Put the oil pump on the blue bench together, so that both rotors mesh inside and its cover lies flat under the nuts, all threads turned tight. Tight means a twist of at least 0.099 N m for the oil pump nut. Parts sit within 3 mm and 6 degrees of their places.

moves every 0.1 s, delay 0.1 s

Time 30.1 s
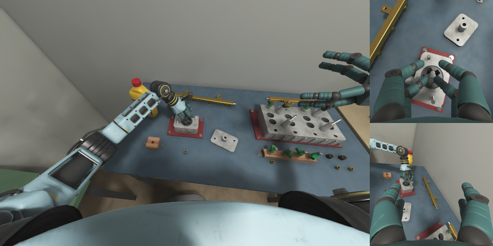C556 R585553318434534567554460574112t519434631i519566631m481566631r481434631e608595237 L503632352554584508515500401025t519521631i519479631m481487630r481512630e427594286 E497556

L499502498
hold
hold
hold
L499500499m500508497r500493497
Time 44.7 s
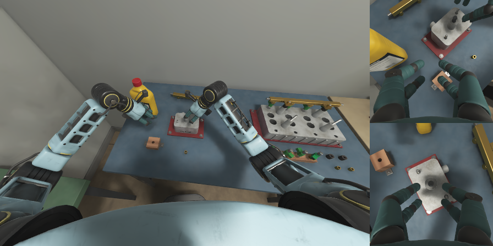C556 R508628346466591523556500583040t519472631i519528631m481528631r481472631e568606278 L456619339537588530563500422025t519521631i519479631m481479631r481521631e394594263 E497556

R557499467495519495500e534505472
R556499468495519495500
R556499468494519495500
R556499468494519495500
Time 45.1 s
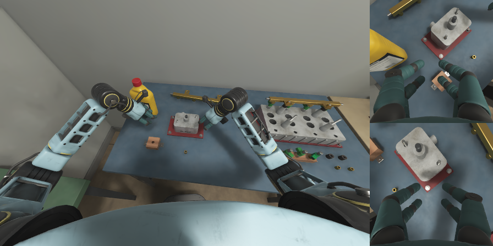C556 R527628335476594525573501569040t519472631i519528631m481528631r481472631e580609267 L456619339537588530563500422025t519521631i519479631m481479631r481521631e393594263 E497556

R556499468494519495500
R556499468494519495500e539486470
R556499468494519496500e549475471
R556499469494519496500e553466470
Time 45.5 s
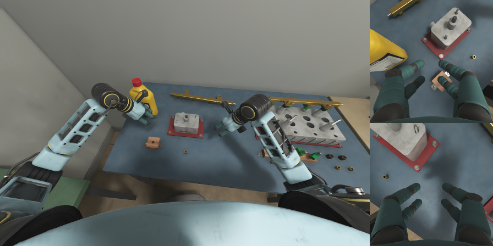C556 R546627325486596523586501551040t519472631i519528631m481528631r481472631e590608256 L456619339537588530563500422025t519521631i519479631m481479631r481521631e393594263 E497556

R556499469494519497500e547465468
R556499469493519497500
R555499469493519497500
R555499469493519498500
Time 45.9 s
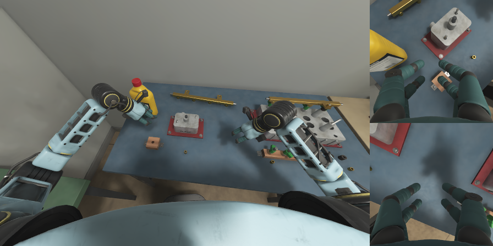C556 R565627315493598519595501530040t519472631i519528631m481528631r481472631e606597244 L456619339537588530563500422025t519521631i519479631m481479631r481521631e393594263 E497556

R555499469493519498500e513481460
R555499470493519498500e508483462
R555498470493519498500e507482464
R555500471493519498500e502486466
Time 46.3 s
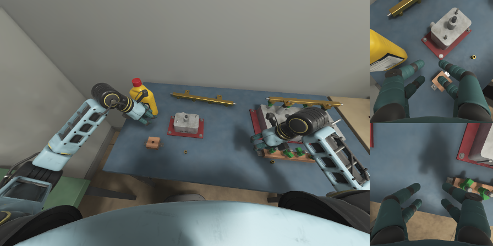C556 R583627305497599512600502509040t519472631i519528631m481528631r481472631e610592230 L456619339537588530563500422025t519521631i519479631m481479631r481521631e393594264 E497556

R555505471493519499500e498491469
R552512473494518499500
R545526476494516499500
R535540480495514499500
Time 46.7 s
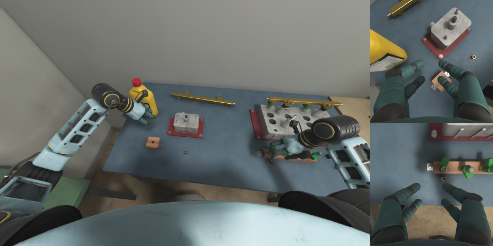C556 R601629295499600505599502487040t519472631i519528631m481528631r481472631e609589219 L456619339537588530563500422025t519521631i519479631m481479631r481521631e393594264 E497556

R523548487496512499500
R513548492497509499500
R505539496
R501527497e498502500
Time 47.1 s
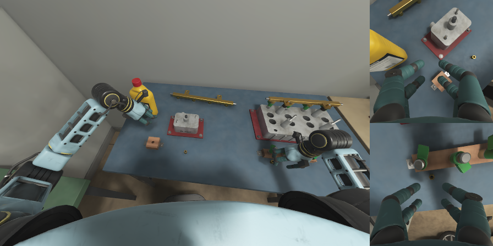C556 R609645291500600500597500474040t519472631i519528631m481528631r481472631e606591215 L456619339537588530563500422025t519521631i519479631m481479631r481521631e393594264 E497556

R500515498500501500500
R500506498
hold
hold
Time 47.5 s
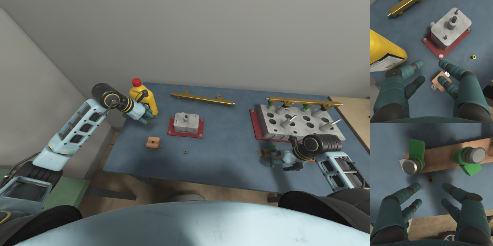C556 R609650291500600500596500473040t519472631i519528631m481528631r481472631e605592215 L456619339537588530563500422025t519521631i519479631m481479631r481521631e393594264 E497556

hold
hold
R499499499
R498499500
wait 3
R499504499500503500500t500505500i500495500m500495500r500505500
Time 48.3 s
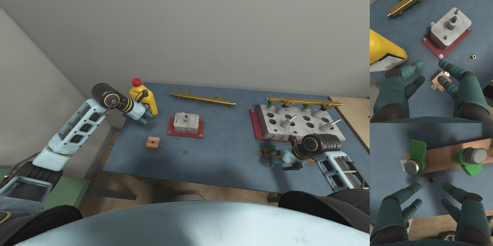C556 R609650291500600500596500473040t519472631i519528631m481528631r481472631e605592215 L456619339537588530563500422025t519521631i519479631m481479631r481521631e393594264 E497556

R499509499500505500500
R498513499500508500500t500505500i500495500m500495500r500505500
R497515500501509500500t500504500i500495500m500495500r500505500
R497515500501509499500t500504499i500495499m500494499r500505499
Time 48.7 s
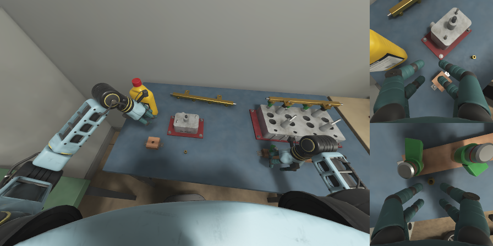C556 R608653291500600500594500467030t519477631i519523631m481523631r481477631e604593215 L456619339537588530563500422025t519521631i519479631m481479631r481521631e393594264 E497556

R498514500501508499500t500502500i500498500m500497500r500502500
R499512499500506500500t500504499i500494498m500494498r500506498
R499510499500505500500t500500501i500500501m500501500r500500501
R499507499t500499500m500501500
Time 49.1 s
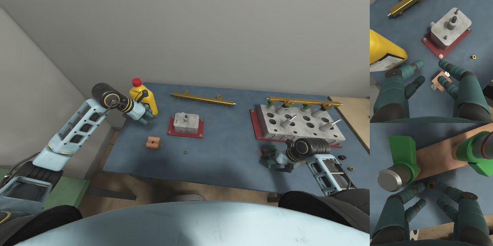C556 R608658292500600500591500459021t519481631i519518630m481518630r481482630e602595215 L456619339537588530563500422025t519521631i519479631m481479631r481521631e393594264 E497556

Ri500502501r500498501
hold
Rr500499500
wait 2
Rt500504500i500495500m500496500r500505500
hold
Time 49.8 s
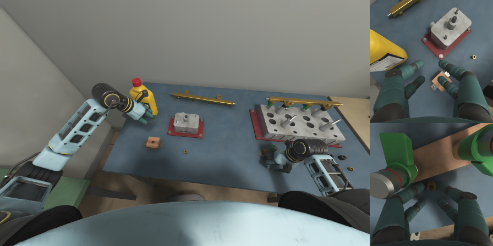C556 R608660292500600500590500457024t519480631i519520631m481519631r481480631e602596216 L456619339537588530563500422025t519521631i519479631m481479631r481521631e393594264 E497556

Rt500504500i500495500r500505500
Rt500504500i500495500m500496500r500505500
Rt500504500i500495500m500496500r500505500
Rt500504500i500495500r500505500
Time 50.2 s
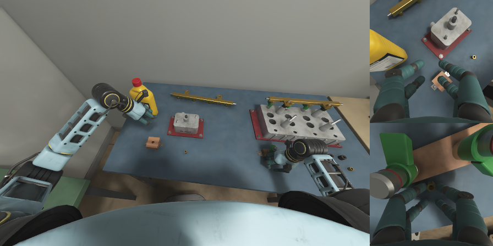C556 R608660292500600500590500457014t519485631i519515631m481515631r481486631e602596216 L456619339537588530563500422025t519521631i519479631m481479631r481521631e393594264 E497556

Rt500499500i500499499m500496500r500505500
Rm500496500r500505500
Rr500505500
Rm500496501r500504500
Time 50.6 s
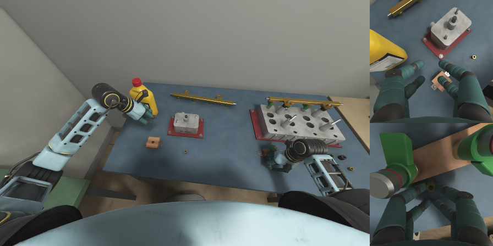C556 R608660292500600500590500457014t519484631i519514631m481510631r481492631e602596216 L456619339537588530563500422025t519521631i519479631m481479631r481521631e393594264 E497556

Rm500496500r500503500
Rm500496500
Rt500503499i500497499m500497498r500504498
Rt500507498i500491497m500491496r500510495
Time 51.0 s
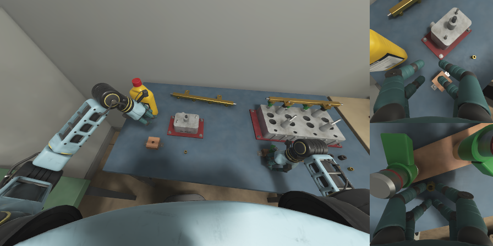C556 R608659292500600500590500457014t519484631i519514631m481508631r481494632e602596216 L456619339537588530563500422025t519521631i519479631m481479631r481521631e393594264 E497556

Rt500510496i500485494m500486493r500515492
Rt500510496i500484493m500485492r500516491
Rm500485492r500516492
hold
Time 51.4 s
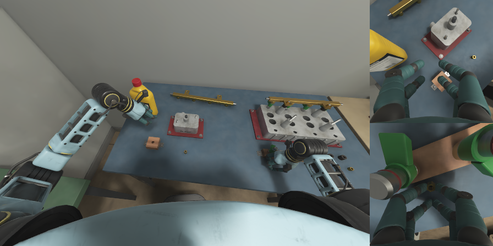C556 R608660292500600500590500457010t519487630i519512630m481507630r481496630e602596216 L456619339537588530563500422025t519521631i519479631m481479631r481521631e393594264 E497556

hold
R499494499
R499487499
R500480499
R500475499e505494499
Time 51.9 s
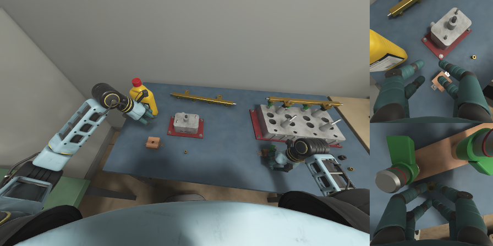C556 R608657292500600500590500457010t519487630i519512630m481507630r481496631e602596215 L456619339537588530563500422025t519521631i519479631m481479631r481521631e393594264 E497556

R500472499e506493499
R499470499500499500500e506493500
R498464500500495500500e508492502
R496458501500489500500
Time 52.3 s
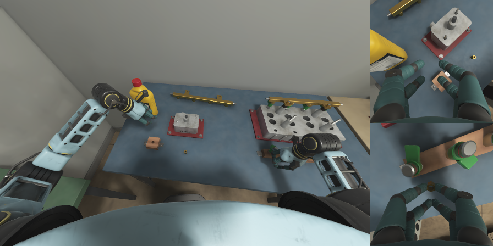C556 R608648292500600500591500458010t519487630i519512630m481507630r481496631e604594215 L456619339537588530563500422025t519521631i519479631m481479631r481521631e393594264 E497556

R490455505500483500500
R483457510499479500500e521482516
R476465515499476500500e526476522
R473476517499476500500e524476526
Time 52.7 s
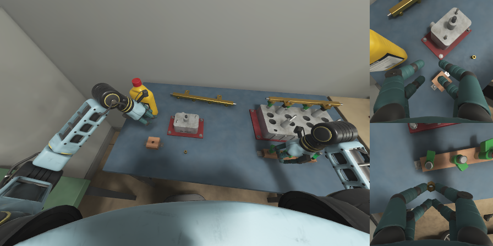C556 R604633294501600501597500476010t519487630i519512630m481507630r481496631e608590217 L456619339537588530563500422025t519521631i519479631m481479631r481521631e393594264 E497556

R471487518500475501500e519480528
R470493519500475501500
R469497520500475501500
R469498520500475501500
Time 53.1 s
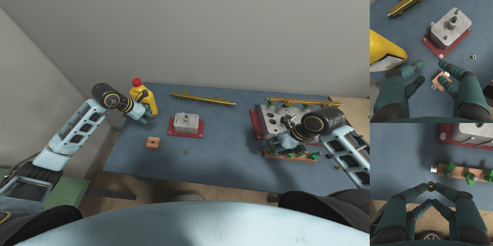C556 R595628301501600500600499505010t519487630i519512630m481507630r481496631e615583226 L456619339537588530563500422025t519521631i519479631m481479631r481521631e393594264 E497556

R469499521501475501500
R469500521501475501500
R470500521501476501500
R471500521500476501500
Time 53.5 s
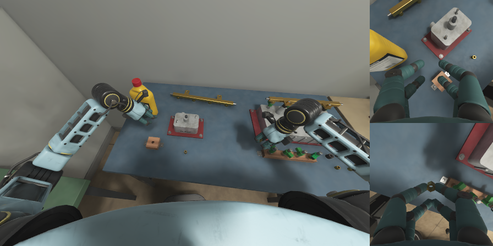C556 R584628308501600500594500534010t519487630i519512630m481507630r481496631e620575239 L456619339537588530563500422025t519521631i519479631m481479631r481521631e393594263 E497556

R471499521500476501500
R470499522501475501500
R469499522501475500500
R468499522501475500500
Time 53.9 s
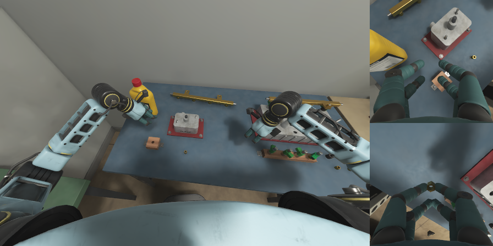C556 R574628316500600500581500559010t519487630i519512630m481507630r481496631e618577251 L456619339537588530563500422025t519521631i519479631m481479631r481521631e393594263 E497556

R467499523501475500500
R467499523501475500500
R468499523501476500500
R468499522500476500500
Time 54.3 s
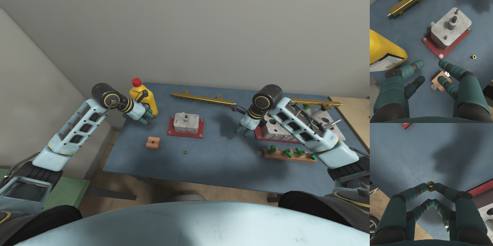C556 R564628324500600500560500580010t519487630i519512630m481507630r481496631e610586262 L456619339537588530563500422025t519521631i519479631m481479631r481521631e393594263 E497556

R468499522500476500500e477503533
R467499523500475501500e478499532
R468499523501475501500e477498531
R468499523501475501500e474500529
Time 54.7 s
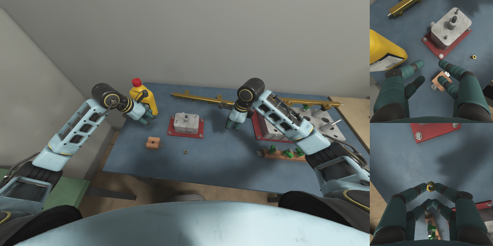C556 R553628332500600499534500594010t519487630i519512630m481507630r481496631e602588273 L456619339537588530563500422025t519521631i519479631m481479631r481521631e393594263 E497556

R467499523501476500500e472500528
R467499523501476500500
R466499523501476500500
R466499523501475501500
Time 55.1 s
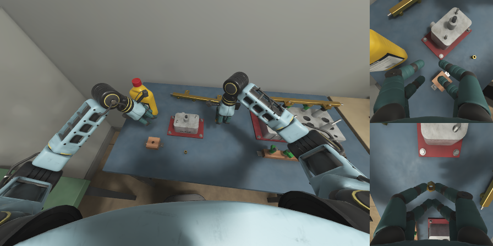C556 R542628340500600500506500600010t519487630i519512630m481507630r481496631e593588283 L456619339537588530563500422025t519521631i519479631m481479631r481521631e393594263 E497556

R466499523501475500500
R466500523501475500500
R466502523501476500500
R466504522501476501500
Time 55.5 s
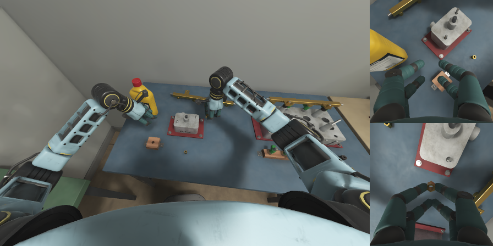C556 R530628349500600500476500597010t519487630i519512630m481507630r481496631e582586291 L456619339537588530563500422025t519521631i519479631m481479631r481521631e393594263 E497556

R468509521501478501500
R472513518500480500500
R481516512501485500500i500484493
R490515506501491500500
